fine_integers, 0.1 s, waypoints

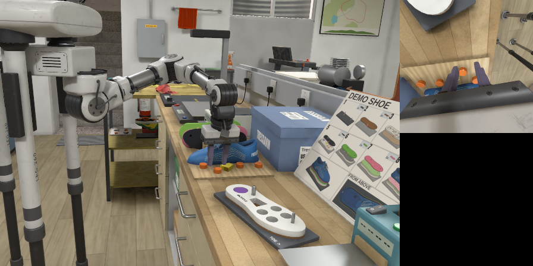R 660 -22 70, -5 16 -99, -95 -32 -1, 36. Base. Camera 626 -1043 445, -2 96 -27, 100 4 4
65951,-2168,6962,-24592,17711,2014,3635,0,0,0

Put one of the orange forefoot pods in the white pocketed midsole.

62189,5204,6962,-24094,18302,2042,3635,1,-13,0
